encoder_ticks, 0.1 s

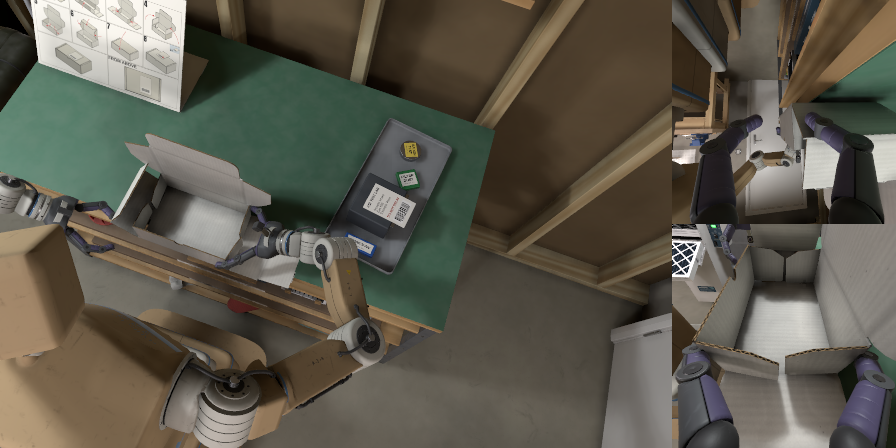R joints 48 41 -59 85 -54 22 122, 398 -99 46, 0 88 -47, 100 -1 0, 126, tips 0 -85 139, 0 82 140. L joints 61 69 -97 119 -20 12 -43, 300 167 41, 12 -82 -56, 99 14 0, 50, tips 0 33 146, 0 -33 146. Torso joints 490. Base. Camera 39 -371 1230, 37 3 -93, 32 -94 9
2595,2510,1382,3018,1434,2297,3437,126,0,-85,139,0,82,140,2748,2835,941,3405,1817,2184,1559,50,0,33,146,0,-33,146,490,0,0,2048

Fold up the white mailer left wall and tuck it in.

2591,2507,1380,3016,1437,2295,3434,126,0,-71,145,0,60,148,2754,2805,952,3432,1809,2142,1590,50,0,34,145,0,-34,147,490,0,0,2048
